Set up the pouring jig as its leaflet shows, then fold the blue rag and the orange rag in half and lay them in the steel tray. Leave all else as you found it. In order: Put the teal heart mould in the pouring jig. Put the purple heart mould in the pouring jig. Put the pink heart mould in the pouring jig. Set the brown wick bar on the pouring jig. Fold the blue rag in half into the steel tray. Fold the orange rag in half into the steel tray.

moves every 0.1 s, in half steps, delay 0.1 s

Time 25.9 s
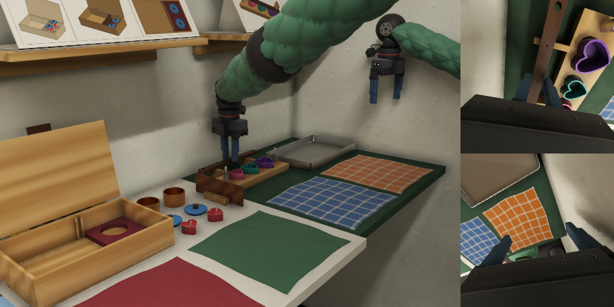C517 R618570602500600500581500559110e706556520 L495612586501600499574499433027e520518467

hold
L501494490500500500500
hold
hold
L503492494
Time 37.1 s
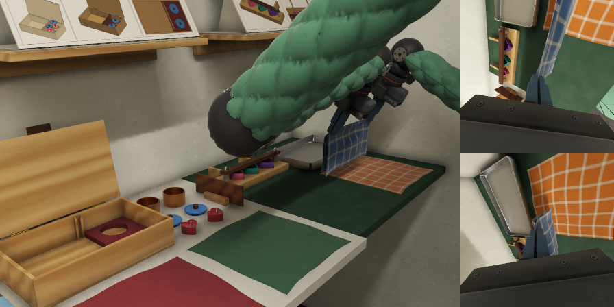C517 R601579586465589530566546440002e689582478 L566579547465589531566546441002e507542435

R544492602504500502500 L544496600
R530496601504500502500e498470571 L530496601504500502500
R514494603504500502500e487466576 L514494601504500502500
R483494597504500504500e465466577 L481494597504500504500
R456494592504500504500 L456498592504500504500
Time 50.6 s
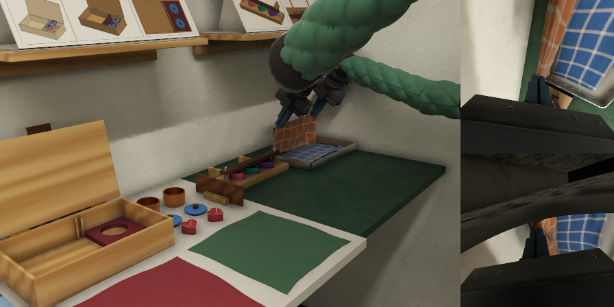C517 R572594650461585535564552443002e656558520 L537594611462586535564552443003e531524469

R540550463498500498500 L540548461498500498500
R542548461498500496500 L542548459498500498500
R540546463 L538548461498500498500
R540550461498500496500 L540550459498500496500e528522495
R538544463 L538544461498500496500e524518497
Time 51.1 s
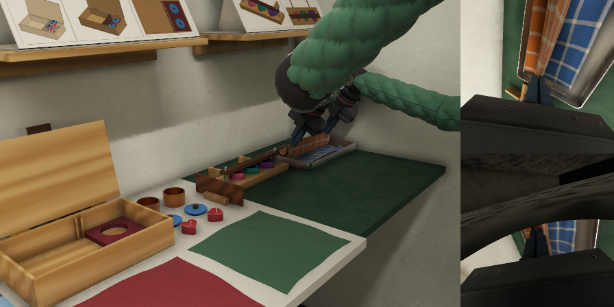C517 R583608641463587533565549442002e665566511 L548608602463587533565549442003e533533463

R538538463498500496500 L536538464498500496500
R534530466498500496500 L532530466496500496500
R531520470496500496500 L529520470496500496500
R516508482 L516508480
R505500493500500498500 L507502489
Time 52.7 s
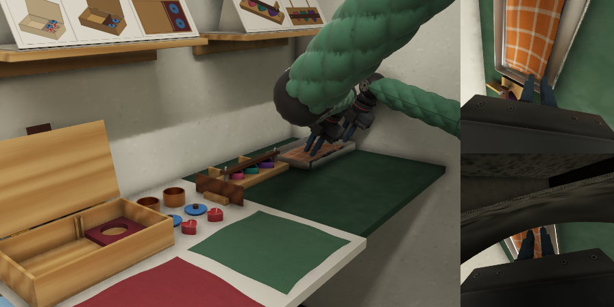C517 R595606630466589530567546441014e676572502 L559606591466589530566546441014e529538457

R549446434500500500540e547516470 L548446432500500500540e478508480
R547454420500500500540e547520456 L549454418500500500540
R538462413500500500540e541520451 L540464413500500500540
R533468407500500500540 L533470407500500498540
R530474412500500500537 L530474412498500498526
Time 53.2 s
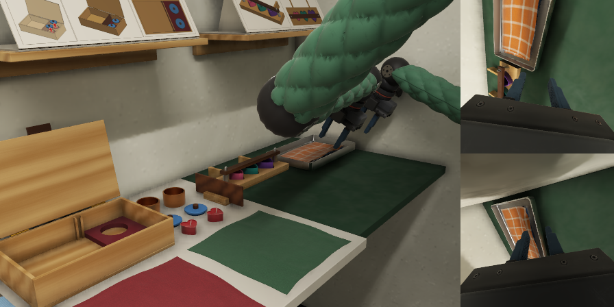C517 R606594611466589531566546441054e690578488 L571594572466589531566546441064e520543446

R522480429 L522480429498500500500
R516486448 L518486448
R509492473 L509492473
R503496490
hold
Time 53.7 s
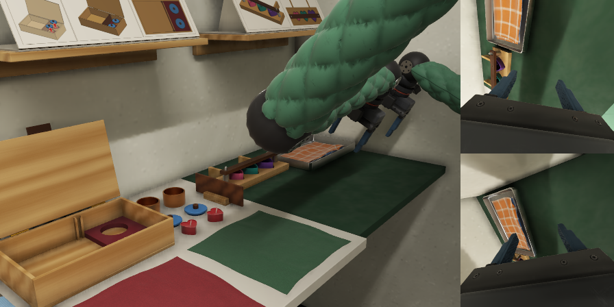C517 R611590598466589531566546441080e695581480 L575590558466589531566546441080e518546441

hold
hold
hold
hold
hold
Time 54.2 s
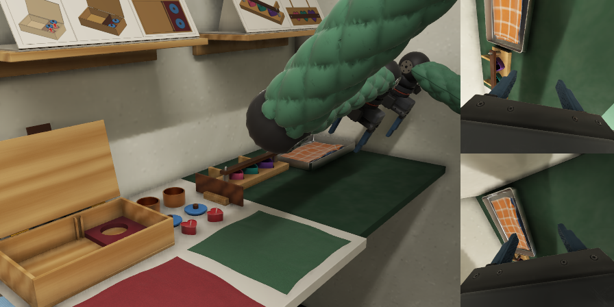C517 R611590597466589531566546441080e695581479 L575590558466589530566546441080e517546441

hold
hold
hold
hold
hold
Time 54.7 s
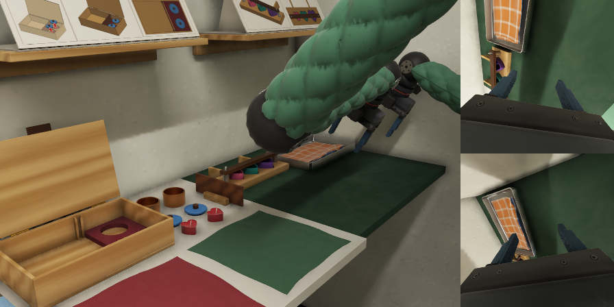C517 R611590598466589531566546441080e695581480 L575590558466589530566546441080e518546441

hold
hold
hold
hold
hold
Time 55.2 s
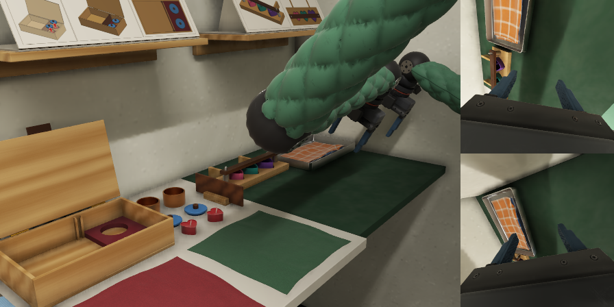C517 R611590598466589531566546441080e695581480 L575590558466589530566546441080e518546441

done
